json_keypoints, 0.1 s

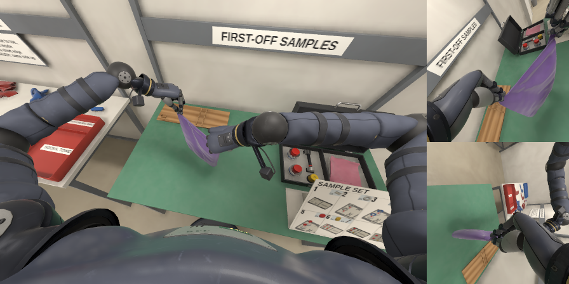R 385 14 1205, 53 7 -85, -29 95 -10, 0, tips 18 43 124, 26 52 126, 5 39 120, -10 43 56, -22 42 51. L 535 190 1207, 6 -12 -99, -49 86 -14, 0, tips 17 -44 125, 26 -51 126, 6 -47 125, -10 -43 56, -22 -41 51. Base. Head 6 57. Camera 120 7 1639, 54 5 -84, 10 -100 0
{"right": {"points": [322.3, 5.8, 1307.2, 388.3, 4.7, 1206.5, 382.4, 23.7, 1204.4], "thumb": [17.6, 43.1, 123.8], "index": [25.7, 51.8, 126.2], "middle": [5.1, 39.4, 120.4], "ring": [-10.1, 42.7, 55.7], "little": [-21.9, 41.8, 50.7]}, "left": {"points": [527.4, 205.3, 1326.1, 529.9, 199.0, 1205.9, 539.6, 181.8, 1208.6], "thumb": [16.5, -44.1, 125.4], "index": [25.6, -51.1, 126.0], "middle": [6.0, -46.6, 125.1], "ring": [-9.9, -42.9, 56.0], "little": [-21.6, -41.4, 50.8]}, "base": [0.0, 0.0, 0.000], "head": [0.100, 0.999]}

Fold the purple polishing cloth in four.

{"right": {"points": [321.8, 9.6, 1304.6, 390.3, 7.8, 1205.5, 385.0, 27.0, 1203.5], "thumb": [18.4, 69.3, 110.8], "index": [18.4, 33.8, 117.6], "middle": [4.1, 34.0, 117.1], "ring": [-10.6, 42.1, 56.2], "little": [-21.5, 41.8, 50.7]}, "left": {"points": [531.0, 209.7, 1325.9, 533.7, 203.5, 1205.7, 543.4, 186.3, 1208.5], "thumb": [19.0, -76.1, 110.2], "index": [18.3, -32.7, 117.8], "middle": [4.2, -33.7, 116.8], "ring": [-10.0, -43.1, 55.9], "little": [-21.2, -41.4, 50.7]}, "base": [0.0, 0.0, -0.001], "head": [0.102, 0.998]}
